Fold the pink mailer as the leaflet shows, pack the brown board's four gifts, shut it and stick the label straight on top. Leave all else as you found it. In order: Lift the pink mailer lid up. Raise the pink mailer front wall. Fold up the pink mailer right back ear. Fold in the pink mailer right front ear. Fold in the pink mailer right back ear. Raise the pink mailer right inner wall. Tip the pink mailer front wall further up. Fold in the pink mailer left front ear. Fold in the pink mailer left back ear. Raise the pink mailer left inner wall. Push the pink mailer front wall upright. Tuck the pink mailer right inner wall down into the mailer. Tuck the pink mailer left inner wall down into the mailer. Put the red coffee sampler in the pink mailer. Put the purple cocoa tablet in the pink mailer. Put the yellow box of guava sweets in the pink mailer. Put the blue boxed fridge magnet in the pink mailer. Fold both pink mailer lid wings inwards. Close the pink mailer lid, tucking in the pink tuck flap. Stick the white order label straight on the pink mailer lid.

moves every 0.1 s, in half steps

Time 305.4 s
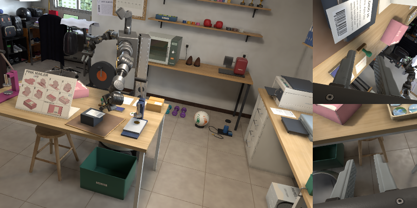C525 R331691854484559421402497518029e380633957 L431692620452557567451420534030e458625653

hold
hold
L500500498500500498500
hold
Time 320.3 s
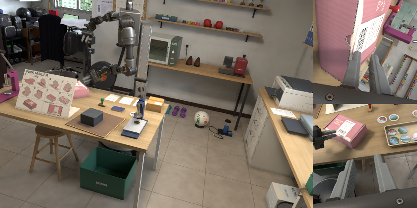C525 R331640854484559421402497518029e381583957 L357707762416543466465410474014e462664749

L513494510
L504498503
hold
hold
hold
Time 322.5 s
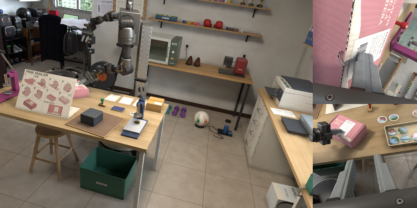C525 R331640854484559421402497518029e381583957 L349712755427555459455417467000e452665753

L467476476
L444490457
L455516466
L480532484502500500500
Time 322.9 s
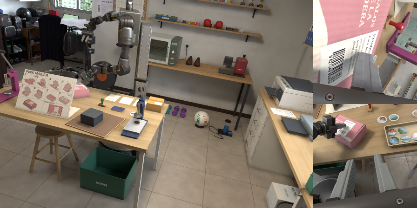C525 R331640854484559421402497518029e381583957 L340712749427555460455417467000e445665749

L498528498
L502510502
L502496500
L497480496
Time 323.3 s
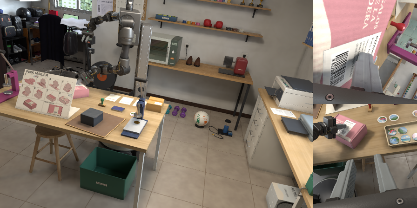C525 R331640854484559421402497518029e381583957 L340712749427555460455417467000e445665748

L478476485
L464490474
L473514477
L489532489
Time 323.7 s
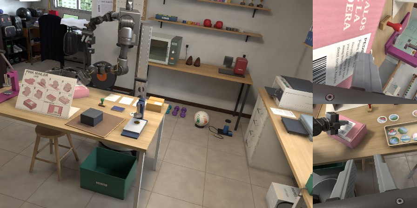C525 R331640854484559421402497518029e381583957 L335712745427556460455417466000e441665746

L498528498
L502512502
L502496502
L502480500
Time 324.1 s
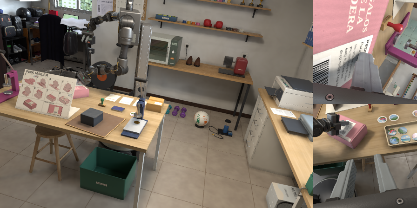C525 R331640854484559421402497518029e381583957 L335712745427555460455417467000e441665746

L502478500
hold
hold
hold
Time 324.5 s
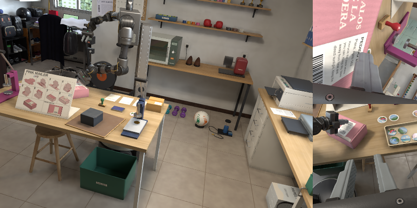C525 R331640854484559421402497518029e381583957 L335710745427556460455417466000e442665746

R500500500500500500540 L520460485
R498500498500500500540 L542424468500500500540
R502500498500500500540 L563422443500500500540
R504498497500500500540 L570446422500500500540e565492425
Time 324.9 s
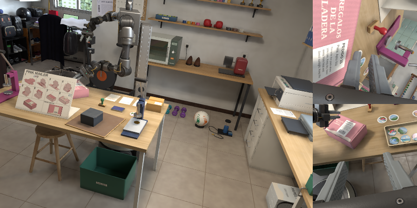C525 R331640854484559421402497518064e380583957 L344697737427556460455417466021e449665740

R502500500500500500534 L575458408500500500540e573484408
L574462402498500500540e576474401
L572464404498500500540e576464401
R500500500 L574466406500498500533e575450393
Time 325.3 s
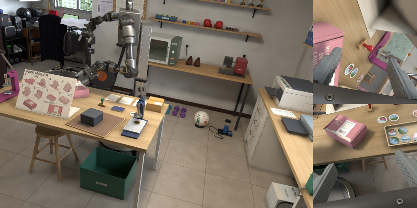C525 R331640854484559421402497518090e381583957 L360689717427556460455417467079e465660720

L575464408e572438390
L571466412e566428388
L543478444
hold
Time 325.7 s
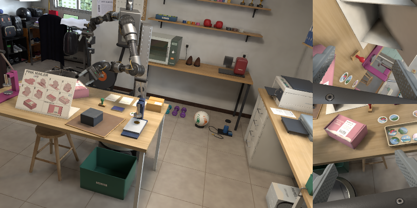C525 R331639854484559421402497518090e381583957 L372684703427556460455417466090e477647700

hold
L498502502498500500500
L500500502
hold
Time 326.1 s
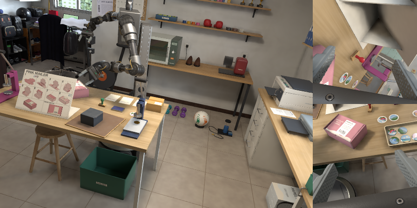C525 R331640854484559421402497518090e381583957 L371684703427556460455417467090e477647700

hold
hold
hold
hold
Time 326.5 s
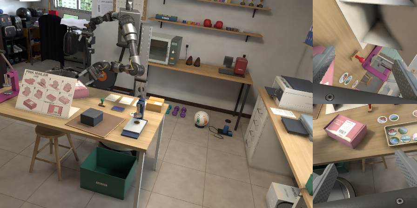C525 R331640854484559421402497518090e381583957 L371684703427556460455417467090e477647700

hold
hold
hold
hold
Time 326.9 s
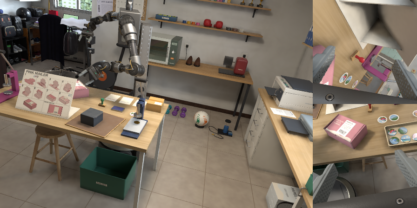C525 R331640854484559421402497518090e381583957 L371684703427556460455417467090e477647700

hold
L500500500
hold
hold
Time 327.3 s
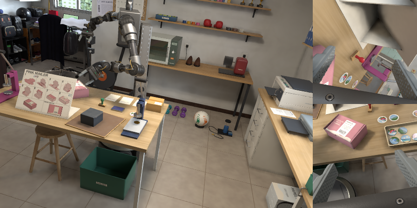C525 R331640854484559421402497518090e381583957 L371684703427556460455417467090e477647700

hold
hold
hold
hold
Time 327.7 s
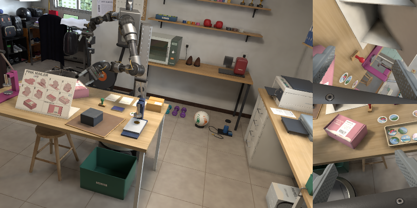C525 R331640854484559421402497518090e381583957 L371684703427556460455417467090e477647700

done
